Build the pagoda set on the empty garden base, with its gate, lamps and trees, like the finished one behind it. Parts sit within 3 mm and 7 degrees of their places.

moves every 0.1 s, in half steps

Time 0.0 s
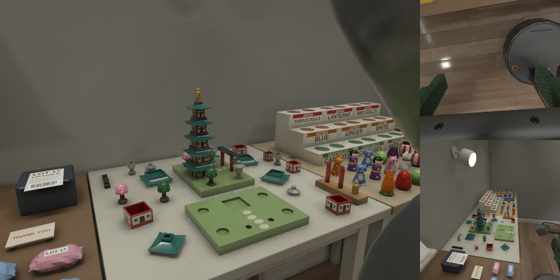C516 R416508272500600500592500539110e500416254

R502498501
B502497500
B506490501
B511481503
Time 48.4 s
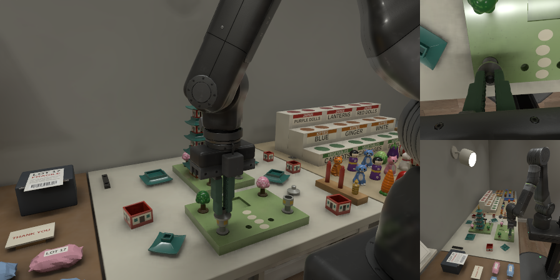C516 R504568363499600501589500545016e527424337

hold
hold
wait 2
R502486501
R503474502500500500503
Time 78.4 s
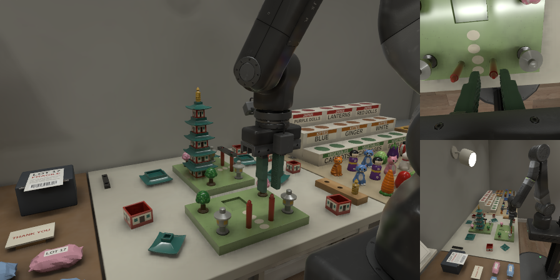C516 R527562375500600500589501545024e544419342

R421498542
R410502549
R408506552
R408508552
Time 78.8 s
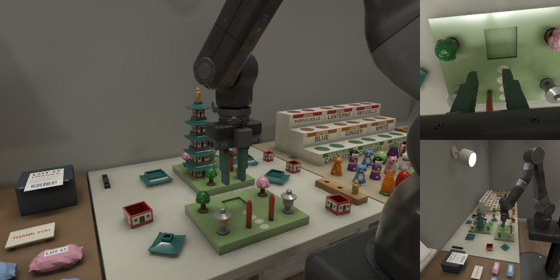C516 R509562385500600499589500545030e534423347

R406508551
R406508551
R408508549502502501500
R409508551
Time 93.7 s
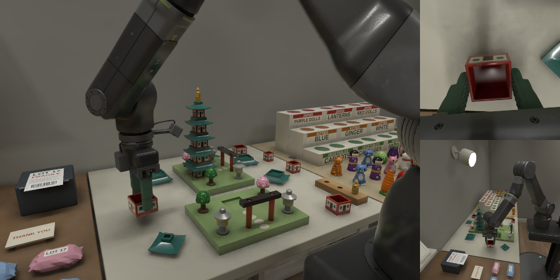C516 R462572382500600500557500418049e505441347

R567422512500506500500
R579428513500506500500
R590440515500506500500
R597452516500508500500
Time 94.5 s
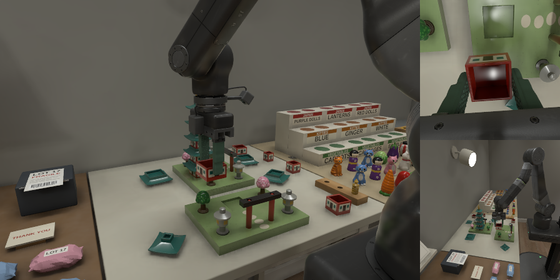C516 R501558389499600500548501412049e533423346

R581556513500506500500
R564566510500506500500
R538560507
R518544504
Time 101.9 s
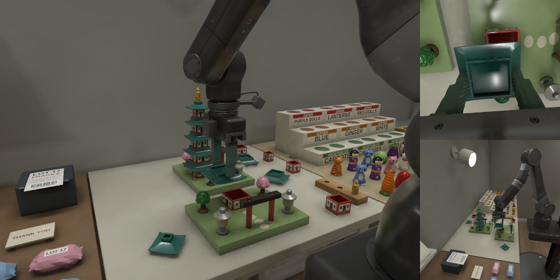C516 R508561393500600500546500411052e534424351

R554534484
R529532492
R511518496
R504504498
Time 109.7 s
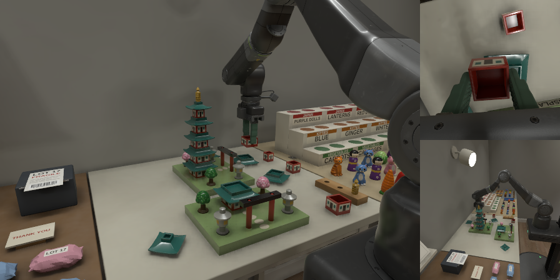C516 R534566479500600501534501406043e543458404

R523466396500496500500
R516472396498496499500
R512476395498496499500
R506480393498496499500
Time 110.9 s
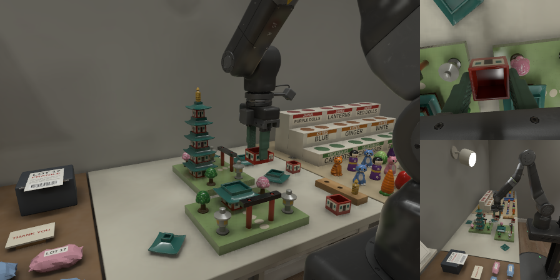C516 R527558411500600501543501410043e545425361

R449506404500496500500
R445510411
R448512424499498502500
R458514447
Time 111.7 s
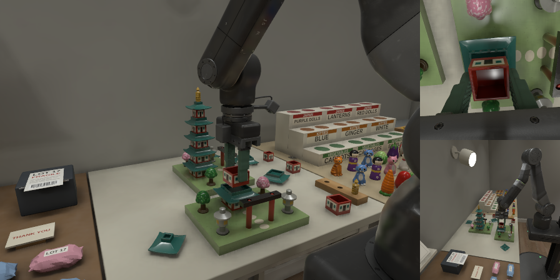C516 R513562391499600500545501411043e536423350

R503498500
R501500498
R501508498498500499500
R503516500
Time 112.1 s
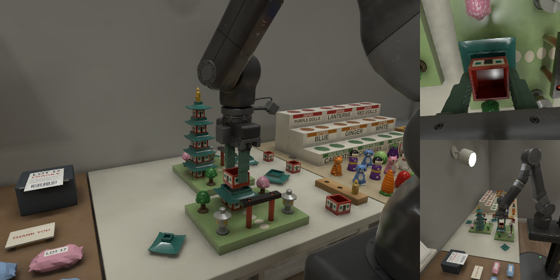C516 R513563391500600500545500411043e536424351

R502520501
R502518501500500500513
R501510498
hold
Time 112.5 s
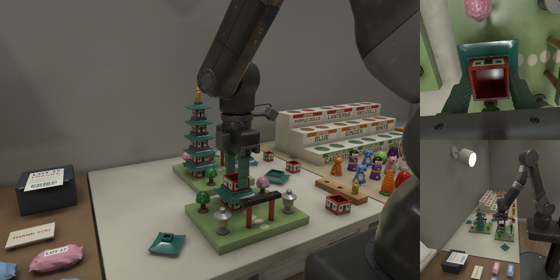C516 R513567391500600500545500411043e533426354

R501500498
hold
hold
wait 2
R501484498
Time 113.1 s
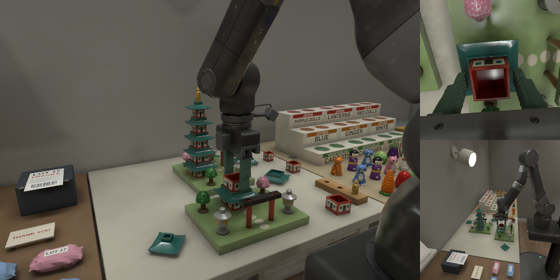C516 R513567391500600500545500411056e533426354

R503470500500500500504
R508464509
R514466521
R525470545500502500500
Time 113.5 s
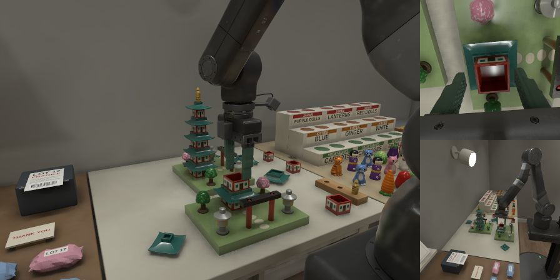C516 R515560393500600500545500411060e538423351

R538476568500504500500
R544482586500506500500
R542484592501506498500
R536486597501504498500
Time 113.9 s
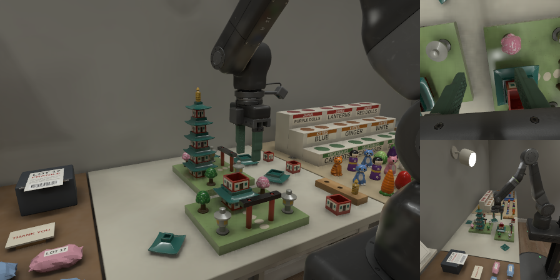C516 R522556408500600499542499409060e543424358

R530488600503504500500
R528492601502506501500
R524492603500506500500
R518496603501506498500
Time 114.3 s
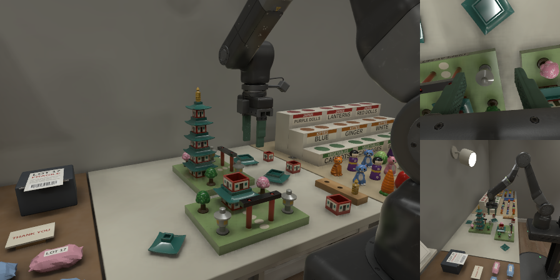C516 R529554432500600499538499408060e545429370

R512500604501506498500
R506504602503506500500
R504510602502506501500
R499522598502506501500
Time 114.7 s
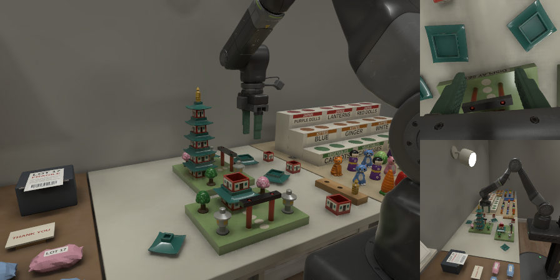C516 R530555455500600500534500406060e544438384

R493536593501506498500
R490552574501506498500
R492564552
R496556528502502501500
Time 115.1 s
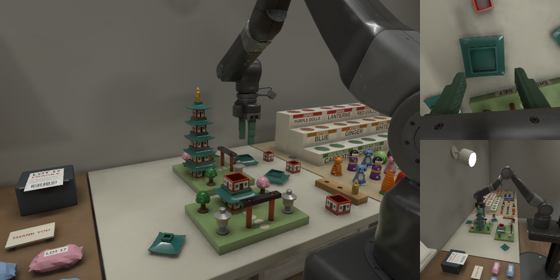C516 R529566471501600499530499405060e541452398

R497542510
R500520500
R498506499
R500498497
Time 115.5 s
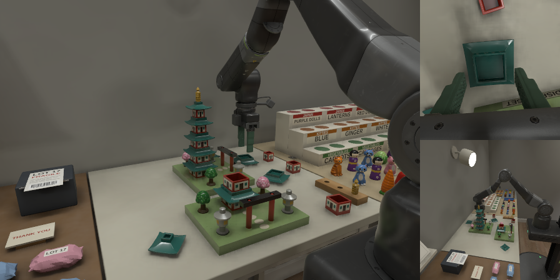C516 R529572473500600500530500405060e540456401

hold
hold
hold
R500514497
R500532497
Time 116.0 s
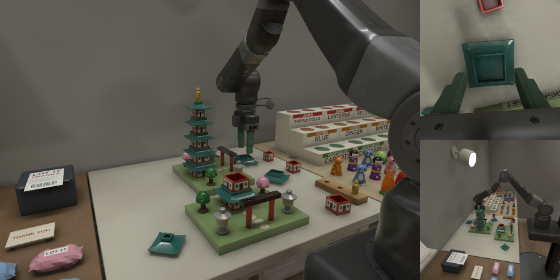C516 R528574473500600500530500405060e540456401

R500540497
R500536500
R501520498
hold
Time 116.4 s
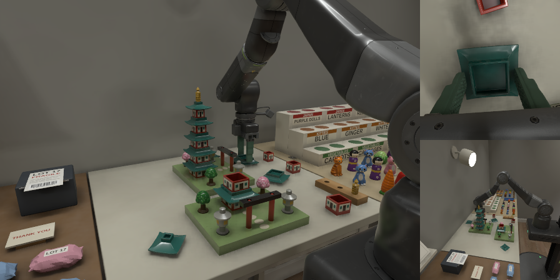C516 R528580473500600500530500405060e539460404

hold
R500498497502502501493
hold
R500498500500500500500
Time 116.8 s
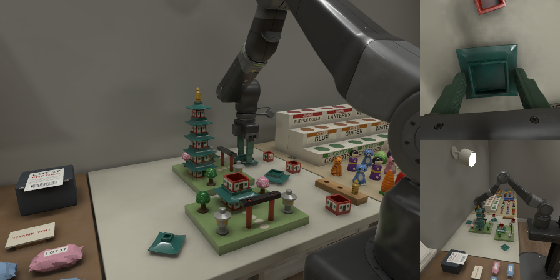C516 R528580473500600500529501404060e539460403

R500498500
R501500498500500500493
hold
R500498497500500500493
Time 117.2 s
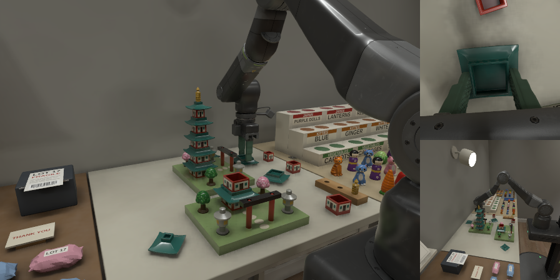C516 R528580473500600500529500404047e539460404

hold
hold
hold
R503482492
R505466484
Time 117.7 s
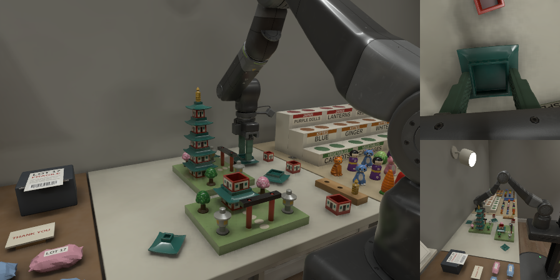C516 R529578472500600500529500404046e539459403

R507446465500498500500
R509434443500496500500
R507428427500496500500
R506430415500494500500
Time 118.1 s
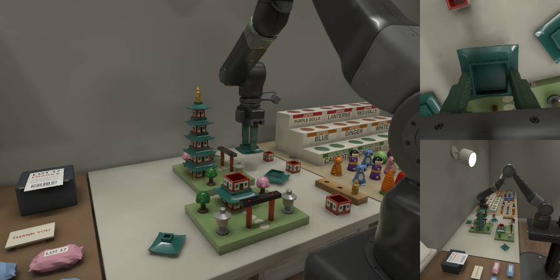C516 R530565459500600501532501405046e542446393

R502436410500494500500
R499442408498494499500
R494450404498494499500
R491456401500494500500
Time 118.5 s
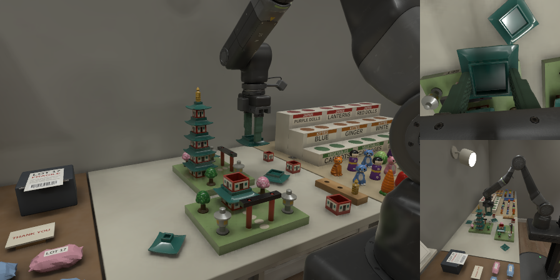C516 R530553440500600501536501407046e545432376

R486464398500494500500
R482470397497494500500
R476480395497494500500
R472490397500494500500
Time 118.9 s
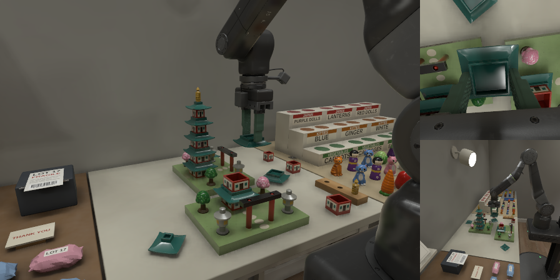C516 R525548417500600500540500409046e547423359

R466500397500494500500
R462510399500494500500
R459522409499496502500
R462530422499496502500
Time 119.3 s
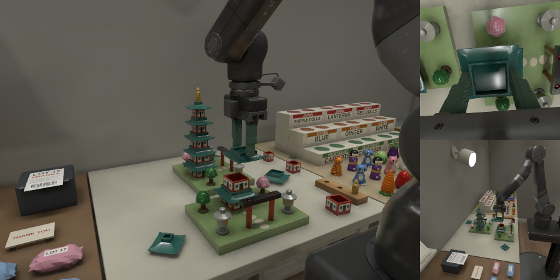C516 R517551397500600501544501410046e545420348

R469530445
R480524467
R491514485
hold
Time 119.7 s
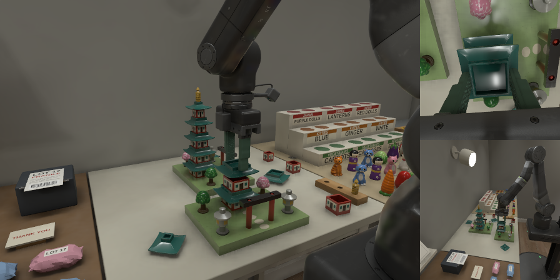C516 R513556391500600500545500410046e541421347

R501498498500498500500
hold
R500500500500500500500
R502506501
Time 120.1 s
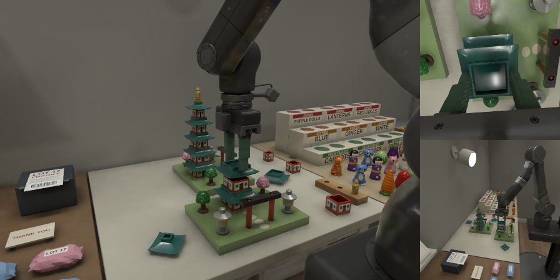C516 R513556391500600500545500411046e541421347

R502514501
R503516500
R501516498500500500513
hold
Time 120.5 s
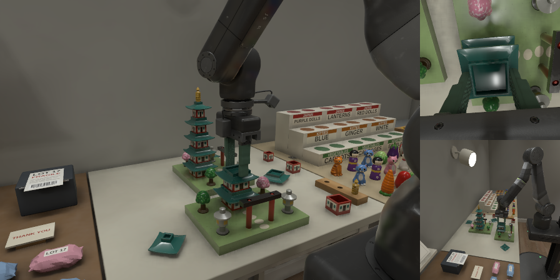C516 R513560391500600500545500411046e538422349

hold
hold
hold
hold
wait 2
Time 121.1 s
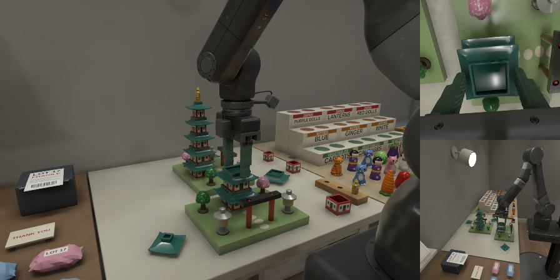C516 R513560391500600500545500411059e538422349

R501486498
R506472499500500500493
R524466499
R550470498500502500500
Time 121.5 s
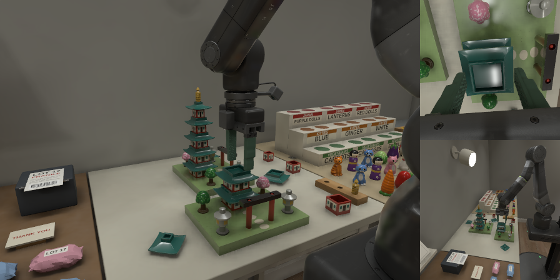C516 R516554391500600500545500411054e542420346

R575480498500504500500
R594490497500506500500
R602502496500506500500
R605510496500506500500
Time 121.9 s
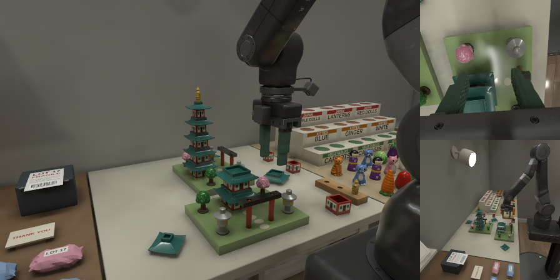C516 R536553390499600500541500409052e553417343

R604520498500508500500
R601528498500508497500
R598534498500508497500
R595540499501506498500
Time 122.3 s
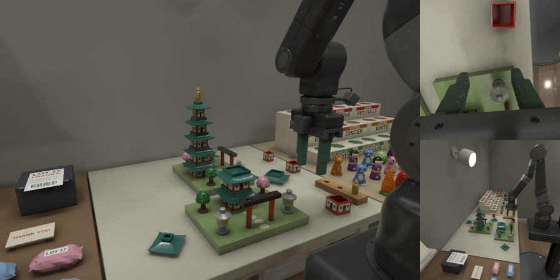C516 R558559390499600500536500407052e558417348

R588544498501506498500
R577546499
R554542499500504500500
R532532498
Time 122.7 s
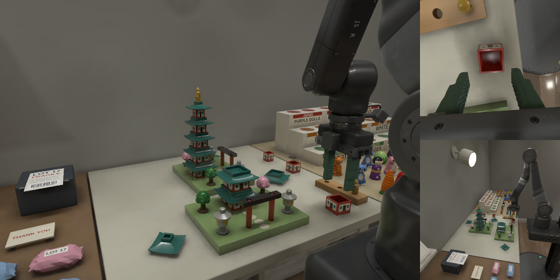C516 R572568390499600500533500405052e562421362

R514516498
hold
R501500498
hold
R500502500
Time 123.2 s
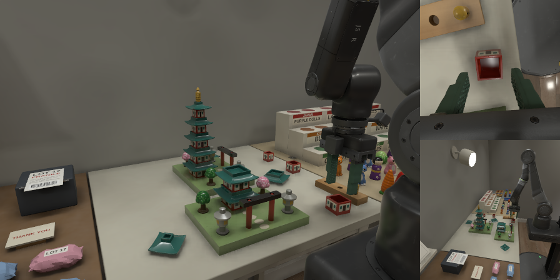C516 R573570390499600500533500405052e562423365

R500510500
R500520500500502497500
R500534500
R498544499501502498500
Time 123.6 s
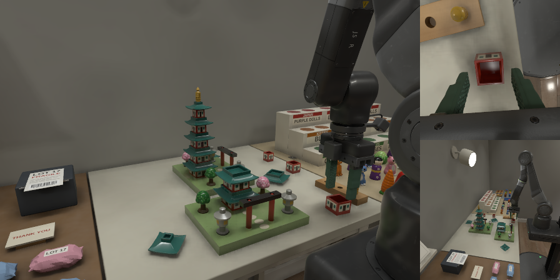C516 R573574390500600500532500405052e560426371

R500538500500502500500
R498526499
R498514499
hold
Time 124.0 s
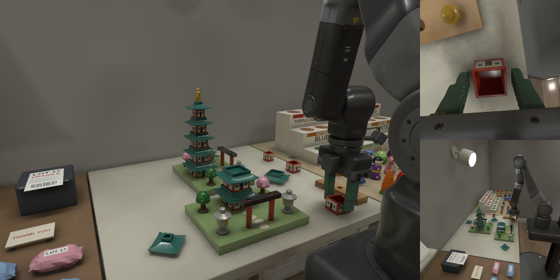C516 R573581390500600500531499405052e558431379

R501500498
R501498498500500500493
hold
hold
hold
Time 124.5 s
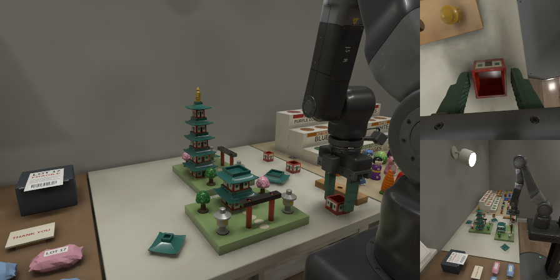C516 R573581390500600500531499405051e558431379

R501500498500500500493
hold
R498500499500500500493
hold
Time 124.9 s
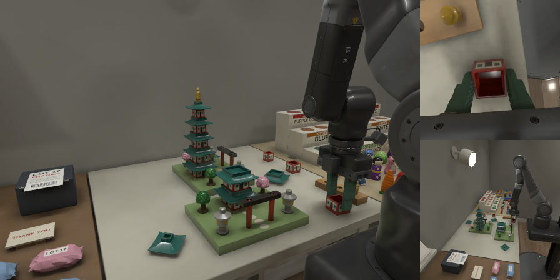C516 R573581390500600499531499405037e558431379

R500500500500500500493
R501500498
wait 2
R498484499
R493464499500498500500
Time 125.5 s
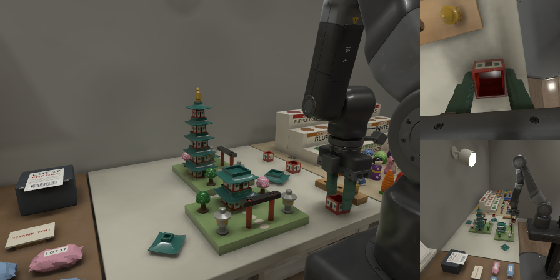C516 R573580390501600499531499405037e559430378

R477444500
R457430499500496500500
R437426499500494500500
R424432499500492500500
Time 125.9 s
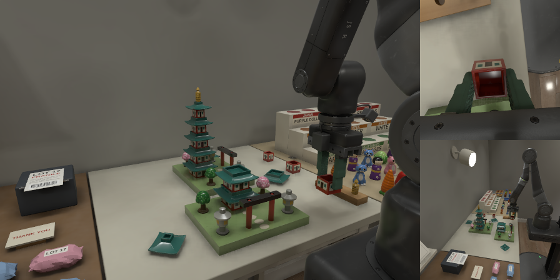C516 R564566390501600500534499406037e558421358

R416440500500492500500
R410448501500494500500
R403456500499494502500
R400462500500492503500
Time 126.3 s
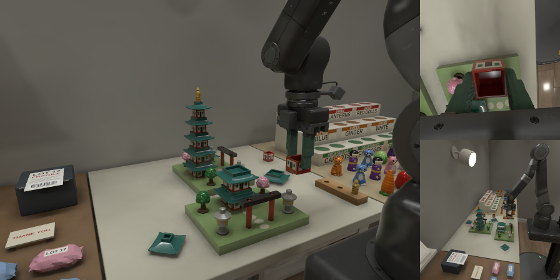C516 R545554390501600500539499408037e556417344

R399470502500492503500
R398478501499492502500
R399490502499494502500
R409500502500496500500
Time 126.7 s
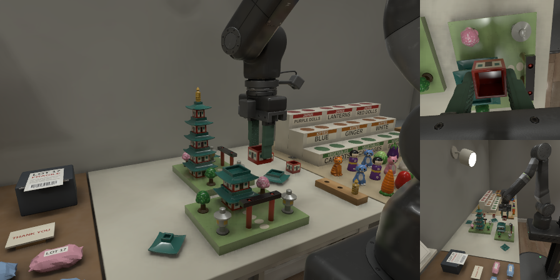C516 R524549390501600500544500410037e550417342

R433508501500496500500
R459514501
R482510501
hold
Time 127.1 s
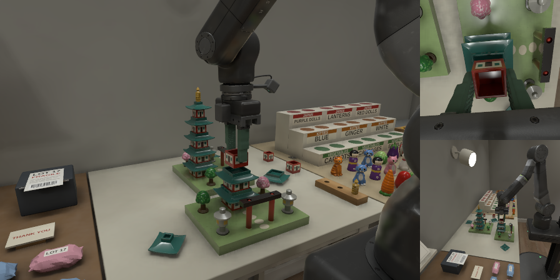C516 R513551391501600500545499411037e544419344

hold
hold
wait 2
R502500501
hold
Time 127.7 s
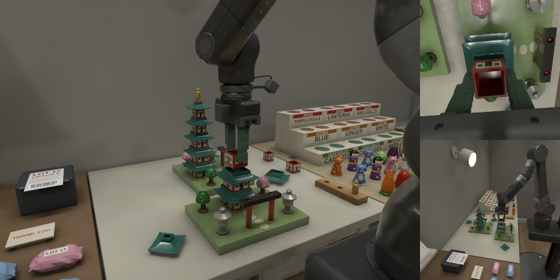C516 R513552391501600500545499411037e544419344

hold
hold
R501508498
R503518500499500502500
R503520500
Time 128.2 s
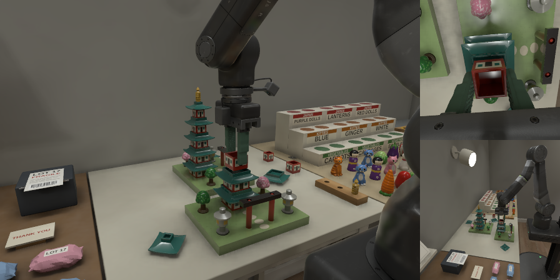C516 R513554391501600500545499411037e542420346

R501518498500500500513
R501510498
R501504498
hold
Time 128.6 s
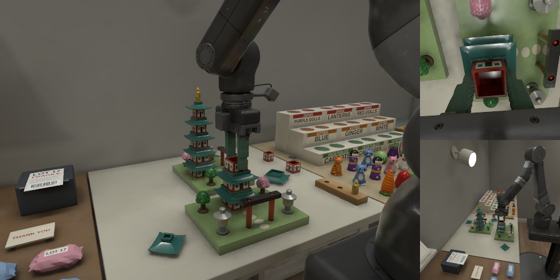C516 R513556391501600500545499411040e541421347

hold
hold
R501498498
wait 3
R501484498
